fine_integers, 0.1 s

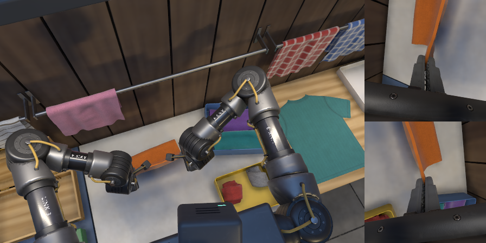R 421 -83 243, 36 15 -92, 93 2 37, 3. L 415 126 243, 37 -13 -92, -93 -2 -37, 4. Camera 109 27 1284, 39 -13 -91, -31 -95 0
42053,-8250,24259,20206,21206,5472,268,41538,12584,24280,-20657,20677,-5377,389

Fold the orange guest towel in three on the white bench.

38794,-8537,20770,20658,21566,4916,0,38282,12310,20790,-21066,21148,-4839,622
